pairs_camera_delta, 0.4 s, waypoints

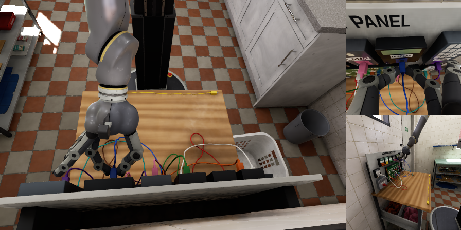R -146 129 483, -10 94 33, -99 -8 -8, 9, tips 0 -19 175, 30 113 167, 0 13 177, -30 116 164. Camera 1565, 11 -47 -88

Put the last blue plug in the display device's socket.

position x=+1 y=+15 z=-9 rotation rx=+0.0 ry=-0.2 rz=+0.1 grip=-9 thumb thumb_x=+0 thumb_y=+34 thumb_z=-19 index index_x=+0 index_y=-5 index_z=+3 middle middle_x=+0 middle_y=-48 middle_z=-34 ring ring_x=+0 ring_y=-12 ring_z=+8
